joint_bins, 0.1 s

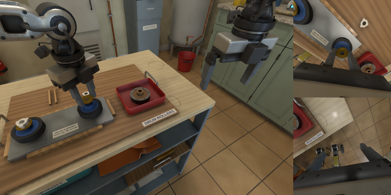R joints -26 129 32 115 -58 76 -139, 375 -276 163, 0 0 -100, 0 -100 0, 110. L joints 111 27 -110 94 -72 79 -71, 460 102 96, 0 0 -100, 73 -68 0, 37. Torso joints 308. Base. Camera 121 -16 387, 72 -14 -68, -19 -98 0

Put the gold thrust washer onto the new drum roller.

128 128 128 128 128 128 128 255 126 128 127 129 126 126 129 62 128 128 128 128
